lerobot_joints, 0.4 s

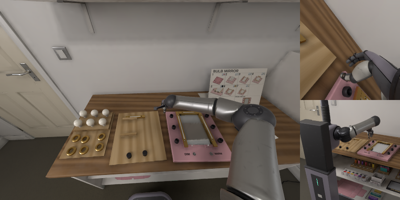R joints 110 38 53 93 -113 -45 70, 600 -126 66, 0 0 -100, 100 -1 0, 31, tips 13 18 105, 20 61 105, 5 61 105, -8 34 55. Torso joints 701. Base. Head -3 43. Camera 134 -6 599, 73 -4 -68, -5 -100 0
{"j1.pos": 109.7, "j2.pos": 38.2, "j3.pos": 53.1, "j4.pos": 93.2, "j5.pos": -113.3, "j6.pos": -45.2, "j7.pos": 69.9, "grip.pos": 38, "thumb_x.pos": 12.8, "thumb_y.pos": 17.7, "thumb_z.pos": 104.6, "index_x.pos": 20.3, "index_y.pos": 61.4, "index_z.pos": 105.4, "middle_x.pos": 5.0, "middle_y.pos": 60.9, "middle_z.pos": 105.4, "ring_x.pos": -8.3, "ring_y.pos": 33.5, "ring_z.pos": 55.3, "t1.pos": 701.0, "forward.pos": 0.0, "left.pos": 0.0, "turn_left.pos": 0.0, "pan.pos": -2.9, "tilt.pos": 42.9}

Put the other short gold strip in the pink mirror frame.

{"j1.pos": 105.4, "j2.pos": 22.2, "j3.pos": 58.1, "j4.pos": 89.0, "j5.pos": -114.9, "j6.pos": -51.7, "j7.pos": 81.1, "grip.pos": 38, "thumb_x.pos": 12.6, "thumb_y.pos": 17.8, "thumb_z.pos": 104.6, "index_x.pos": 20.3, "index_y.pos": 61.8, "index_z.pos": 105.8, "middle_x.pos": 5.0, "middle_y.pos": 60.8, "middle_z.pos": 105.4, "ring_x.pos": -8.3, "ring_y.pos": 33.6, "ring_z.pos": 55.0, "t1.pos": 700.9, "forward.pos": 0.0, "left.pos": 0.1, "turn_left.pos": 0.0, "pan.pos": -2.9, "tilt.pos": 42.9}
